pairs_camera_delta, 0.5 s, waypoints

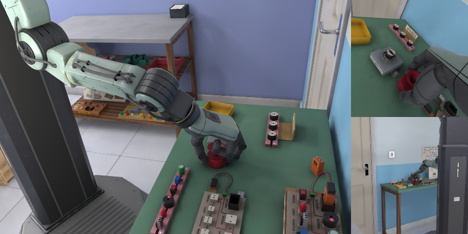R 103 97 774, 9 79 61, 99 -16 6, 39, tips 19 26 149, 31 84 150, 8 84 150, -14 51 67. Base. Camera 529, -10 -84 -53

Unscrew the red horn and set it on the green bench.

position x=+0 y=+1 z=+1 rotation rx=+0.1 ry=-0.1 rz=+0.1 grip=+14 thumb thumb_x=+0 thumb_y=-8 thumb_z=+0 index index_x=-1 index_y=+10 index_z=+0 middle middle_x=+0 middle_y=+10 middle_z=+0 ring ring_x=+0 ring_y=-2 ring_z=+6 | base forward=+0 left=+0 turn_left=+0.0
